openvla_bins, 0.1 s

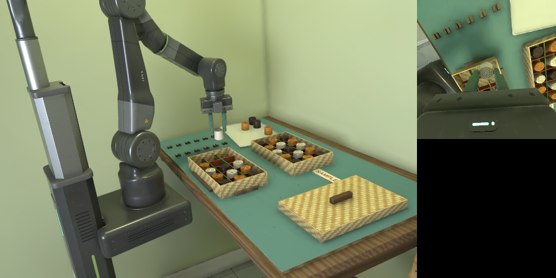R 37 -38 1321, 9 91 39, 99 -14 10, 34. Base. Camera 554, -10 -93 -34

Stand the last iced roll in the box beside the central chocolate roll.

126 137 113 128 128 128 79 128 128 128
